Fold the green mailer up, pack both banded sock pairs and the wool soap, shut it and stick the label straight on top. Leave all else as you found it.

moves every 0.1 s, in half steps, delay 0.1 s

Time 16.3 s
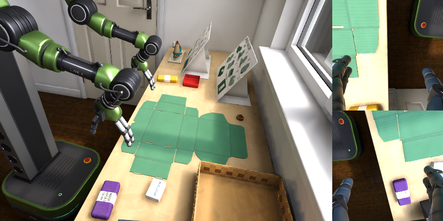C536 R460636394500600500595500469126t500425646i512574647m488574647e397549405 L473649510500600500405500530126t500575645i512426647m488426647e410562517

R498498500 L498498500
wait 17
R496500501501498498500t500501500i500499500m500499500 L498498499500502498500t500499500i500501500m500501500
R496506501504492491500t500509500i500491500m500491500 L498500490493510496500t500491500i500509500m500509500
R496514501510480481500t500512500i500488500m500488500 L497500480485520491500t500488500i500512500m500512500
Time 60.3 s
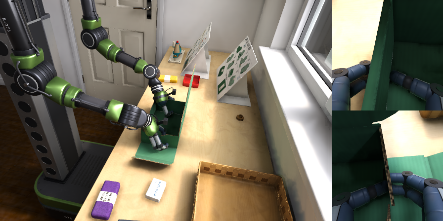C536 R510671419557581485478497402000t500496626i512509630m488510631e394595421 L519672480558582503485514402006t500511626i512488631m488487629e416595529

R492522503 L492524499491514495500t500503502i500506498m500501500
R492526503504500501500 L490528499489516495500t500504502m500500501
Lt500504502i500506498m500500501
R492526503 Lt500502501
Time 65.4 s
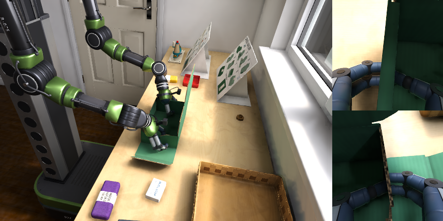C536 R509671419557581485478498402000t500496626i512509630m488509630e395595421 L521673480546589495479505402003t500511625i512490631m488490628e423595526

hold
R495522505t500510494i500489494m500488494 L512516498t500491494i500512493m500507496
R495520505t500504498i500496498m500495498 L512502498t500497498i500504498m500503499
R495514505t500499500i500501500m500501500 L512492498t500501500i500499500m500499500
R492504503t500498500i500502500m500502500 L510482499493504479500t500502500i500498500m500498500
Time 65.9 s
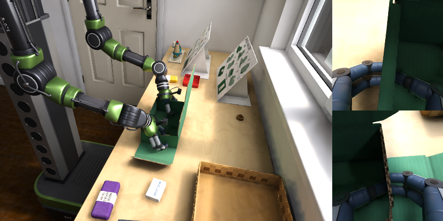C536 R509671420557581485478498402000t500495626i512509630m488510630e395595421 L521673480546589495479505402004t500512626i512490631m488490628e423595526

R488478502506496497500t500497500i500503500m500503500 L506472499t500502500i500497500m500497500
R484448500511494492500t500496500i500504500m500504501 L500462500t500503500i500496500m500496500
R480410501517490490500t500485502i500511500m500512501 L492442501497504496500t500511501i500488499m500490501
R473388498516486488500t500492503i500504500m500504500 L484424500498508500500t500502503i500498499m500498502
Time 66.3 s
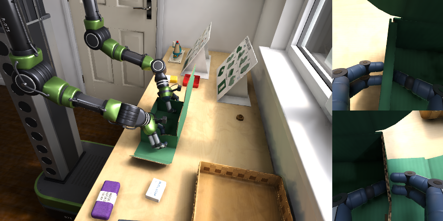C536 R508666420558581490480502402006t500491626i512513630m488514630e392596421 L523668480552585492478504403012t500515626i512486631m488486628e419595528

R463386481503476481500t500487503i500509500m500509500 L477406493499516506500t500499502i500503498m500501501
R452398460484466474500t500483503i500515501m500514502 L473402484504524512500t500500502i500504500m500502501
R444422435463454469500t500483504i500516503m500515503 L472426461515542518500t500499500i500501499
R444442415449448465500i500511503 L474462441525558523500t500493497i500505498m500505498
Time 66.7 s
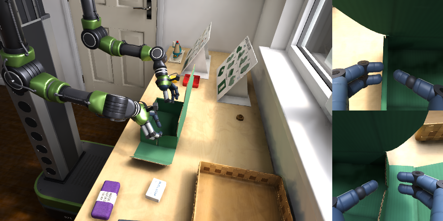C536 R500646415570572500500500400044t500469631i512530632m488530633e381595425 L518650477546588486465504407017t500518629i512485630m488484630e417595528

R455466393443444466500 L473494425534570526500t500487493i500509496m500509496
R469486381445440469500 L475512423536572525500t500499501i500500501m500501501
R488512372456436476500 L476542433531562522500
R500536375469432482500 L481572448525548517500
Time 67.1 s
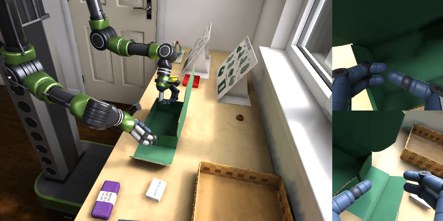C536 R495641398581559504527469409053t500465633i512534634m488534634e381595428 L514651466530595489433513427005t500511626i512489629m488489629e429594523

R508560388484430490500 L488592469516530510500m500498501
R511576406498430498500 L492592487507514505500t500501501
R510588442504444501500 L496580499i500499500
R510598484505464503500 L496564503
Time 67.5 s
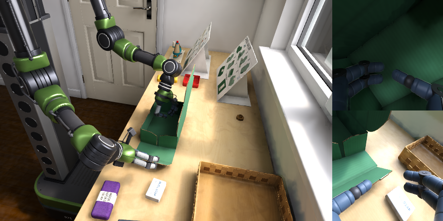C536 R497654379576554536561460432053t500465633i512534634m488534634e406593406 L512668461522597493421514441012t500515629i512486630m488486631e439591515

R510596525 L498548502
R511582547 L497538505
R508552543 L499526504
R504528528
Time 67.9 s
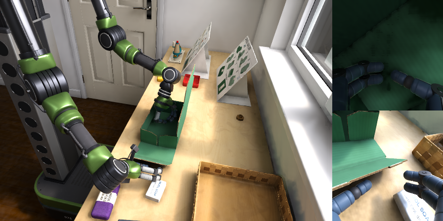C536 R498667384573554542566461436053t500465633i512534634m488534634e413590401 L512673460523597492421514441011t500513627i512485630m488486630e441590515

L499520506t500503503
L499520506t500504504
Lt500505505m500500501
Lt500503503i500501500
R502502516t500498501 Lt500500502i500503499m500502500
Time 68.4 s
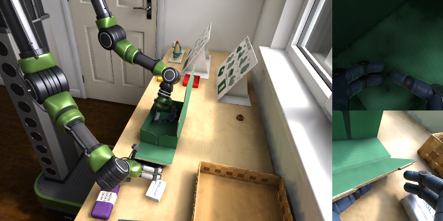C536 R498669386572555542566462436052t500466632i512534634m488534634e414590401 L512673460523597492421514441011t500513626i512485630m488485629e442590514

R503502538500504500500 Lt500499501i500504498m500503499
R504488546498506500500
R504468540498506500500t500496502
R504442532496506499500
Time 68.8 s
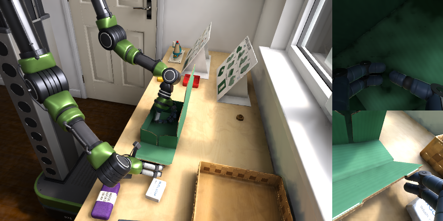C536 R499669390573555541566462435052t500466632i512534634m488534634e411592405 L512674460522597493421514441006t500511624i512489629m488486627e442590514

R507424533 Lm500502502
R509422547498508502500t500499500 Li500499500m500501502
R512426559503512506500 Lt500503504i500499501
R516440568512520510500
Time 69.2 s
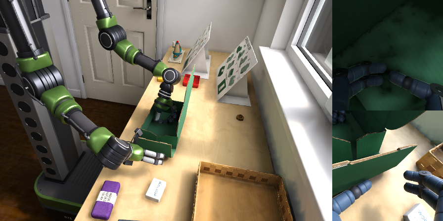C536 R500657396574557536563461433052t500465633i512534634m488534634e402594414 L512674460523597493421514441005t500510624i512489629m488486627e442590514

R517454574522526515500
R517474578533534522500
R515490581544542528500t500496502i500502502m500502502 Li500499500
R509504576555548535500t500494506i500503505m500503505 Lt500504504
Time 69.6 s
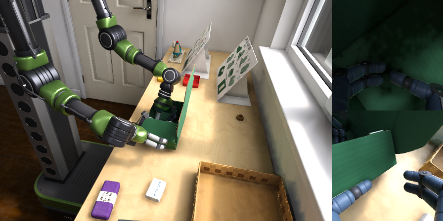C536 R503650407573560532556473422053t500465633i512534634m488534634e398595417 L512674460523597493421514441005t500510624i512488629m488486627e442590514

R501514564566552541500t500493506i500503504 Lm500500502
R497524551571552545500t500492505
R496540541571552544500t500490504 Lm500500503
R501540532556552541500
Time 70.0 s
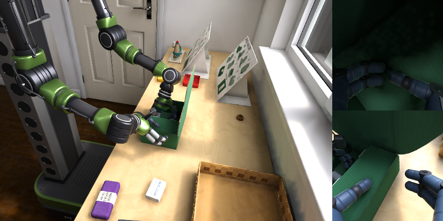C536 R503651418569564534531516406060t500461638i512538638m488538638e396595419 L512674461523597493421514441005t500510624i512488629m488487627e442589514

R504536532537552535500t500499500i500498498m500499498
R510528531506552527500t500512491i500490492m500490492
R514522524477554521500t500509496i500488493m500488493
R514518514460542516500t500500502i500489495m500490495
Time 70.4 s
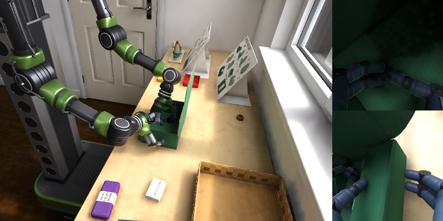C536 R504658424564571530495543410058t500459637i512534635m488534636e393595421 L512674461523597493421514441005t500510624i512487629m488487627e442590514

R513520504453524511500i500491498m500491498
R508524501455508508500m500498499 Lm500499503
R506526499457502508500t500502499i500500499
R502524498459500510500t500515495i500496498m500495498
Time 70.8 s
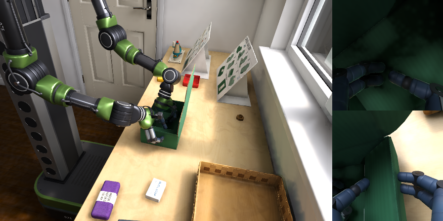C536 R506662424560580497475515404048t500459639i512523630m488526631e387595422 L512674461523597493421514441005t500510624i512487629m488487627e442590514

R499522494459500510500t500524491i500490496m500489495
R499520492463500509500t500525490i500485494m500485494
R497518492467500509500t500515494
R497520494475498508500t500513487i500478494m500481495 Li500499501
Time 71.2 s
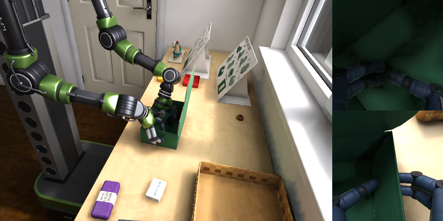C536 R506665423555580478474491404023t500479632i512519627m488519627e388595421 L512674461523597493421514441005t500510624i512487629m488487627e442590514

R495520495t500510490i500480496m500484497
R493522495t500507493i500485498m500488499 Lt500505505
R493520497502500502500t500504497i500486496m500492499
R492520499510500501500t500510495i500483493m500489497
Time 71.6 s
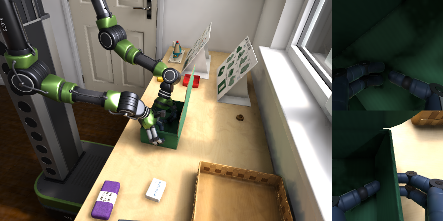C536 R506666421554579472475483405015t500480627i512513628m488511628e389595421 L512674461523597493421514441005t500509624i512487630m488487627e442589514

R492520501520500497500t500511494i500484492m500489495
R492520503524498497500t500512494i500483492m500489495 Lt500506505
R493520505524498497500t500514491i500486494m500489495 Li500499500
R493520505520498497500t500513492i500487495
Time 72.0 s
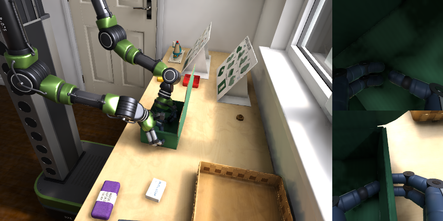C536 R506667420556580480474494404011t500482626i512509627m488509627e389595422 L512674461523597493421514441005t500509624i512487630m488487627e442590514

R495520505516498498500
R495518505512498498500
hold
R493516507
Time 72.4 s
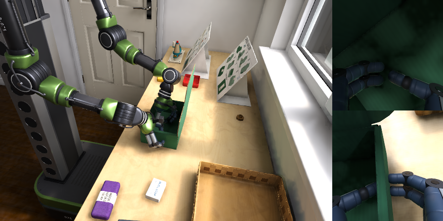C536 R506668420558581487474503403008t500484625i512508628m488509627e389595422 L512674461523597493421514441006t500509624i512486630m488487627e442590514

hold
hold
R493518509497498510500
R493522509497498523500
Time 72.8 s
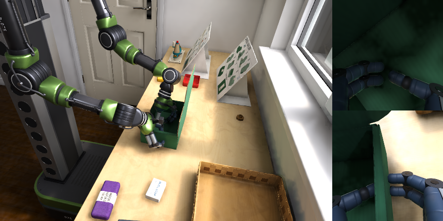C536 R506669420558581487474504404007t500485625i512508628m488509627e390595422 L512674461523597493421514441006t500509624i512486630m488487627e442590514

R493530509498498531500
R491536507503498534500t500508496
R491536507505500534500
R491536507506500531500t500506498
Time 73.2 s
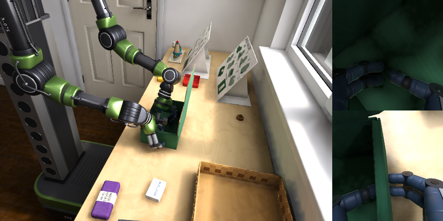C536 R506671420544589487474499403004t500488622i512508628m488509627e396595421 L512674461523597493421514441006t500509624i512486630m488487627e442589514

R495534507502500516500
R499532504500498498500
R505532503496498484500
R508534501493498479500
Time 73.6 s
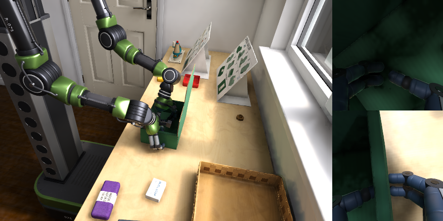C536 R506672420537592488474498403004t500488622i512509628m488509627e399595420 L512674461523597493421514441006t500509624i512486630m488487627e442589514

R512534500492498475500
R512534500492498475500
R512534500
hold
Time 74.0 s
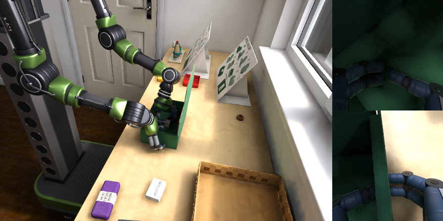C536 R507672420544589485474497404004t500487623i512508628m488509627e397595421 L512674461523597493421515441006t500509625i512486630m488487628e442589514

hold
hold
R508520503t500503498i500494497m500495498 L499486504500502502500
R508506503t500501500i500499500m500499500 L499454506
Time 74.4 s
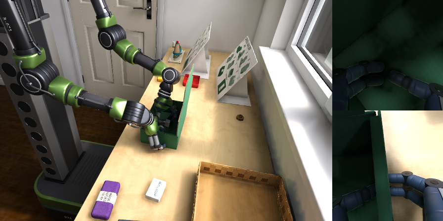C536 R507672420544589485473497404004t500487623i512508628m488509627e397595421 L512674461523597493421515441006t500509625i512486630m488487628e442589514

R508496503t500499500i500501500m500501500 L503414510498498500500t500507503i500498500m500497501
R506484503t500497500i500503500m500503500 L504388516496492499500t500506501i500495500m500495501
R502474502t500496500i500504500m500504500 L496384531493480495500t500507500i500493500m500494500
R498464502t500491502i500513500m500512501 L492392542489470493500m500495500
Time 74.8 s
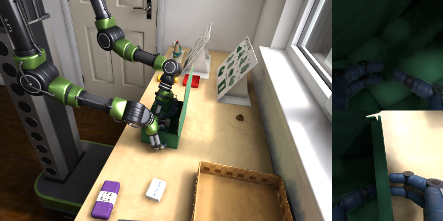C536 R508671420547587485474497403009t500485624i512510629m488511628e395595421 L513660463523597492422513439018t500518629i512483630m488483630e436592518

R490450501t500486504i500516501m500515502 L488410546489466493500t500503500m500497500
R484438502502500498500t500490504i500513501 L489430540489470493500
R480422503504500499500t500495503m500507501 L494458527494480497500
R476412503504500501500t500499502i500503501m500504501
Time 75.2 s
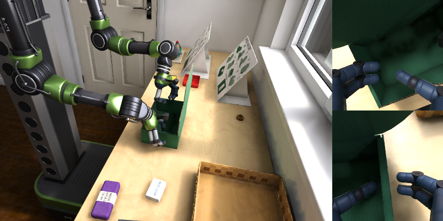C536 R507663420550585485475498403034t500473627i512524630m488524630e391595421 L511646469528596490433512427026t500522629i512479630m488479630e429594523

R476412503505500503500
R478424503t500499501
R486450504i500501500
hold
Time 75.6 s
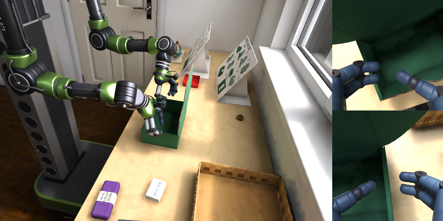C536 R503647421549586487475500403039t500471629i512527631m488527630e385595422 L511643471529595490437511424026t500522629i512479630m488479630e427594524

R496494501
hold
hold
hold
L498500500
